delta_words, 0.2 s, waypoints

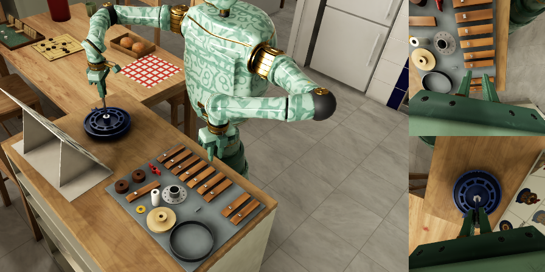R -379 856 1209, 1 100 0, -12 0 -99, 11. L 69 853 863, 0 100 1, 90 0 43, 24. Base. Camera 1033, 2 66 75, 100 -4 0

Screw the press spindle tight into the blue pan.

R left 1 away 1 cw 28 close 11 L right 0 tipaway 0 B500500500
